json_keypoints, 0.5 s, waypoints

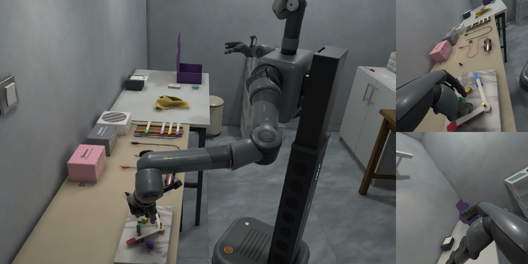R 505 -375 386, 88 40 -26, 43 -90 10, 96, tips 17 -13 122, 29 106 123, 6 107 125, -18 107 121. L 211 686 84, -11 -7 -99, -92 37 7, 4, tips 26 -29 124, 25 -63 124, 6 -36 73, -12 -33 68. Camera -317 1296 818, 45 -76 -46, -85 -53 5
{"right": {"points": [399.6, -422.7, 416.4, 480.2, -322.9, 380.1, 530.5, -426.9, 391.4], "thumb": [16.8, -12.7, 121.9], "index": [29.1, 106.0, 123.5], "middle": [5.6, 107.0, 124.6], "ring": [-18.0, 106.8, 121.1]}, "left": {"points": [224.1, 694.3, 202.9, 200.2, 690.7, 84.8, 222.3, 681.8, 83.0], "thumb": [25.7, -29.2, 123.7], "index": [24.9, -62.8, 124.4], "middle": [5.6, -36.3, 73.2], "ring": [-12.5, -33.3, 68.0]}}

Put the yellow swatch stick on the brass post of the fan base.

{"right": {"points": [399.7, -423.1, 416.3, 480.2, -323.3, 380.0, 530.5, -427.2, 391.2]}, "left": {"points": [341.0, 547.7, 208.7, 314.0, 536.4, 91.8, 336.9, 529.8, 89.6], "thumb": [25.6, -29.4, 123.8], "index": [25.0, -62.7, 124.4], "middle": [5.6, -35.8, 73.7], "ring": [-13.0, -33.4, 68.7]}}
